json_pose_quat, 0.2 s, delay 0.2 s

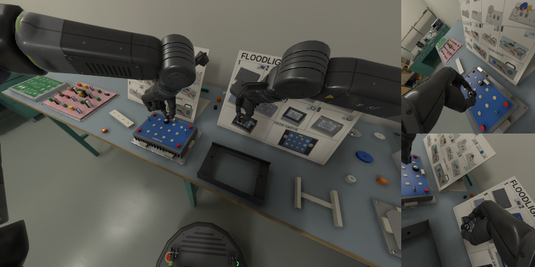R 484 -102 143, 0 0 -100, 95 30 0, 8, tips 15 30 124, 16 61 125, 6 45 63, -10 42 56, -22 42 51. L 484 149 144, 0 0 -100, -57 -82 0, 10, tips 16 -27 124, 16 -58 126, 6 -45 62, -10 -43 56, -22 -42 51. Base. Head 4 42. Camera 150 7 451, 63 5 -77, 7 -100 -1
{"right": {"position": [0.484, -0.102, 0.143], "rotation": [0.000, -0.590, -0.807, 0.003], "gripper": 0.008, "thumb": [0.015, 0.030, 0.124], "index": [0.016, 0.061, 0.125], "middle": [0.006, 0.045, 0.063], "ring": [-0.010, 0.042, 0.056], "little": [-0.022, 0.042, 0.051]}, "left": {"position": [0.484, 0.149, 0.144], "rotation": [0.001, -0.954, 0.300, 0.002], "gripper": 0.010, "thumb": [0.016, -0.027, 0.124], "index": [0.016, -0.058, 0.126], "middle": [0.006, -0.045, 0.062], "ring": [-0.010, -0.043, 0.056], "little": [-0.022, -0.042, 0.051]}, "base": [0.000, 0.000, 0.000], "head": [0.071, 0.732]}

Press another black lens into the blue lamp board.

{"right": {"position": [0.484, -0.102, 0.142], "rotation": [0.001, -0.590, -0.807, 0.002], "gripper": 0.000, "thumb": [0.016, 0.040, 0.121], "index": [0.017, 0.052, 0.122], "middle": [0.006, 0.045, 0.062], "ring": [-0.010, 0.042, 0.057], "little": [-0.021, 0.041, 0.051]}, "left": {"gripper": 0.000, "thumb": [0.016, -0.039, 0.121], "index": [0.018, -0.047, 0.121]}, "base": [-0.003, 0.040, 0.104]}
